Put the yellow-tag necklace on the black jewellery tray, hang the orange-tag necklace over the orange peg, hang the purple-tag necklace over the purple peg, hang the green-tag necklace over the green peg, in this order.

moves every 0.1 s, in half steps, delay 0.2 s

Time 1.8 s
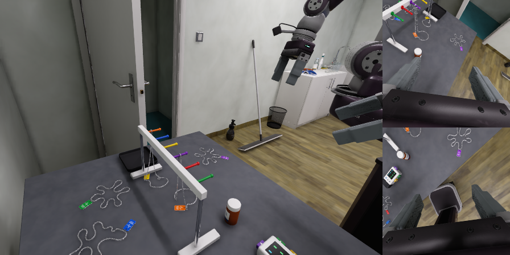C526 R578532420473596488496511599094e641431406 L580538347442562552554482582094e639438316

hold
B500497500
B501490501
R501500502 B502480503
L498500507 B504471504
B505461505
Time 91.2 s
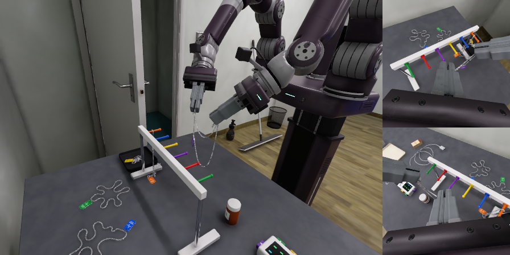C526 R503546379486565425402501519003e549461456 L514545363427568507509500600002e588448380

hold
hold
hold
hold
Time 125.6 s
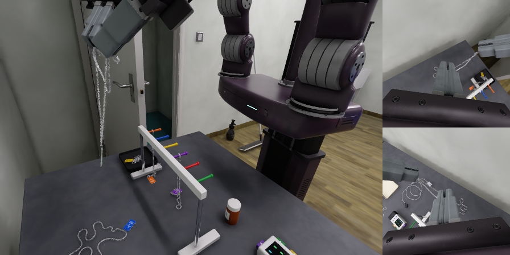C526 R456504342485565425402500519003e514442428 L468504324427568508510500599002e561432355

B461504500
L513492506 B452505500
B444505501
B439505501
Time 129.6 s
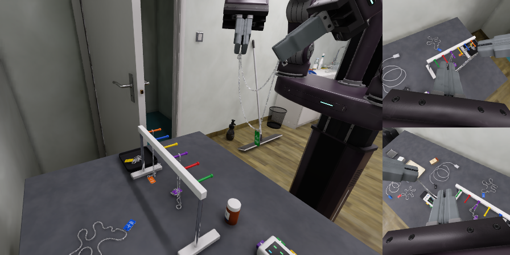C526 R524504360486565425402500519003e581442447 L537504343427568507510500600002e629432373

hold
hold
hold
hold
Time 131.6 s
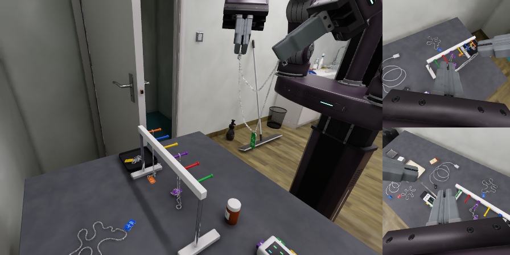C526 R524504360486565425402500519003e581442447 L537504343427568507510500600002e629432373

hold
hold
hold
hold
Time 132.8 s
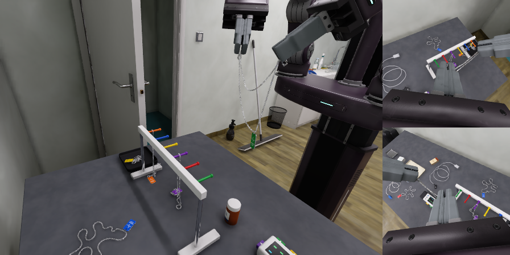C526 R524504360486565425402500519003e581442447 L537504343427568507510500600002e629432373

hold
R501498502500500500505
hold
R503498501500500500505
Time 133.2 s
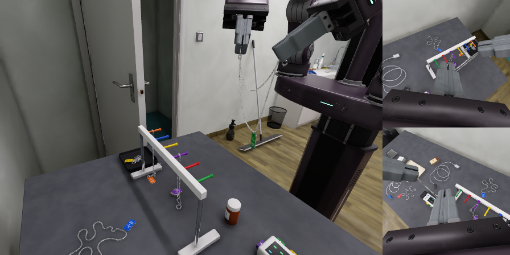C526 R525504360486565426402500519002e581442447 L537504343427568507510500600002e629432373

hold
hold
hold
R501498504
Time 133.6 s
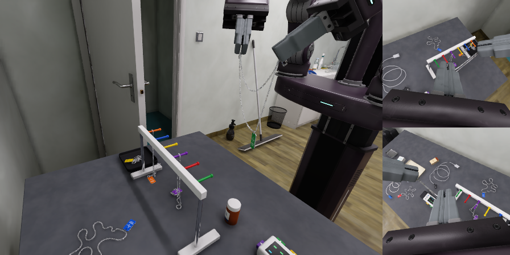C526 R525504360486565426402500519003e581442446 L537504343427568507510500600002e629432373

hold
hold
hold
hold
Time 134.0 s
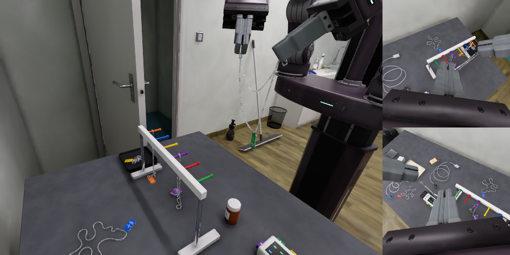C526 R524504360486565426402500519003e581442447 L537504343427568507510500600002e629432373

hold
hold
hold
hold
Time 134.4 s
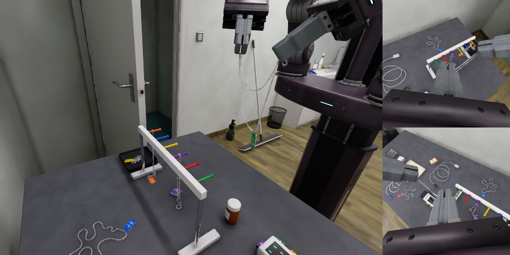C526 R525504360486565426402500519003e581442447 L537504343427568507510500600002e629432373

hold
hold
hold
hold
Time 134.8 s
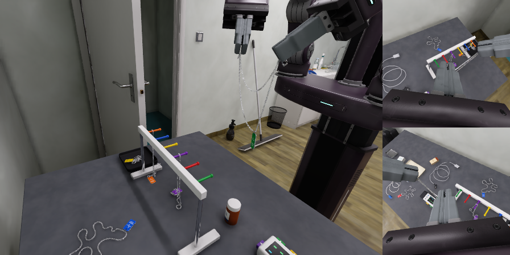C526 R524504360486565426402500519002e581442447 L537504343427568507510500600002e629432373

hold
hold
hold
hold
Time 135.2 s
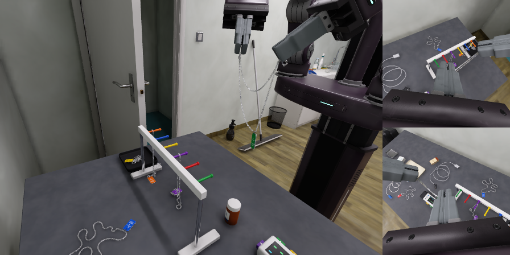C526 R524504360486565426402500519002e581442447 L537504343427568507510500600002e629432373

hold
hold
R501506502 L501506502
R500516500 L501516502
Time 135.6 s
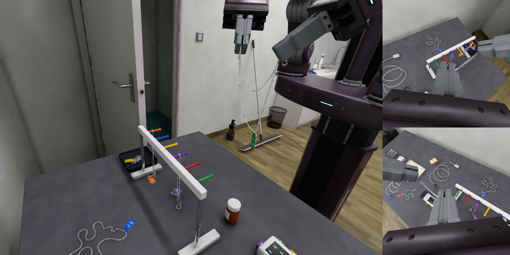C526 R524504360486565426402500519002e581442447 L537504343427568507510500600002e629432373

R498528501 L498528501
R496538499 L496540499
R493550498498502501500 L496552499
R493562498 L493562498
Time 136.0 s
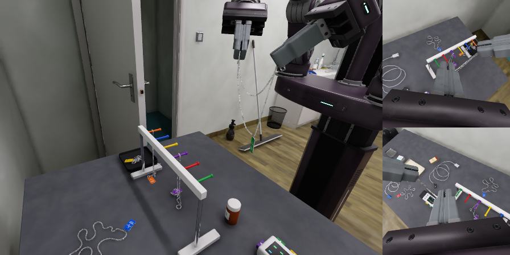C526 R524509360486565426402500519002e579444445 L536509343427568507510500600002e626434371

R493576498 L491574497
R490584495 L491584497499498503500
R482582491498502501500 L486582494
R479574488 L480574490
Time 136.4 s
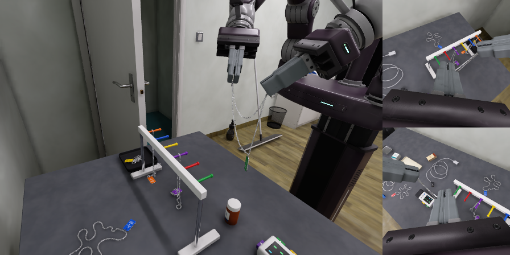C526 R522524358485565425402500520002e574452440 L534524342427568508510500600002e617440366

R474558485497502503500 L474560485
R469548481 L469550481501498502500
R462536474496504501500 L461536477499496504500
R459524471 L458524474
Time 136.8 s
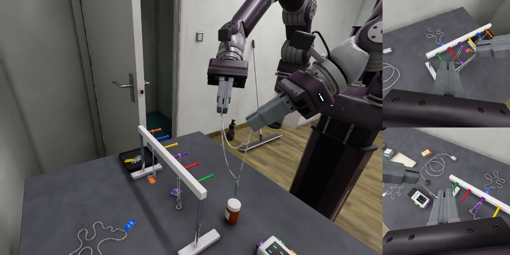C526 R516540355484564425402500521002e567463435 L528540339426567507509500600002e607450359

R460512473496504501500 L458514476499498503500
R462504474 L457510478
R470504480 L462512485499498504500
R479508488498502501500 L465516490
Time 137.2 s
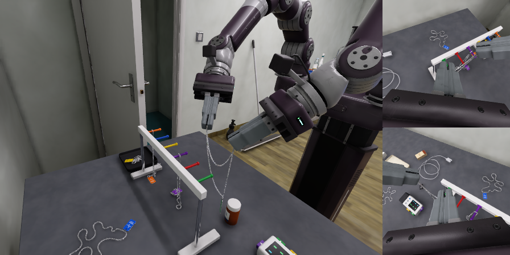C526 R507545349483563424403500523002e561472430 L519546333425566506508500600002e600457355

R491514499 L472524498501502502500
R503518510 L478532505
R514524518 L485538511499502503500
R523530526 L490540516499502503500
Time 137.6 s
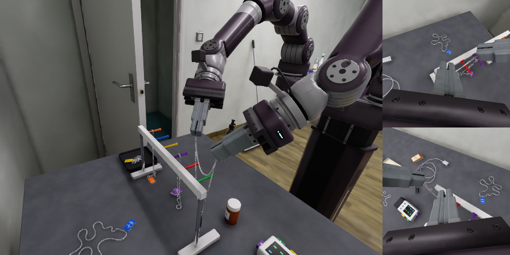C526 R503549346482562424403500524002e559476429 L511551331425565507508500600002e594464352

R526530529502500499500 L491538518501504502500
R526528529 L493536517
R523524524 L494530514500502500500
R519520521502500499500 L495524512498502501500
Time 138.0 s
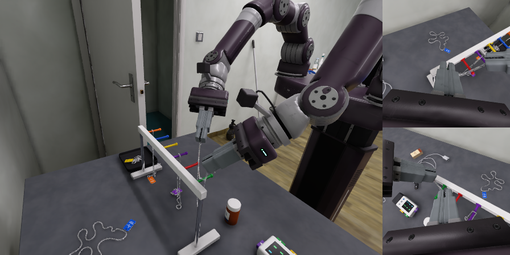C526 R508555351481563424403500524002e561476431 L508560334424565509511500599002e590471352

R514512517 L498516507
R510508511 L500508506
R506502506 L501502504
L501500504
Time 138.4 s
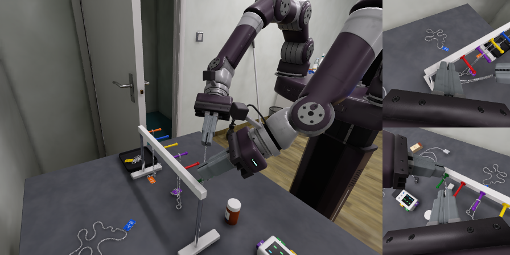C526 R511559355482563425403500524002e561476432 L507566336424565509512500599002e589475352

hold
hold
hold
hold
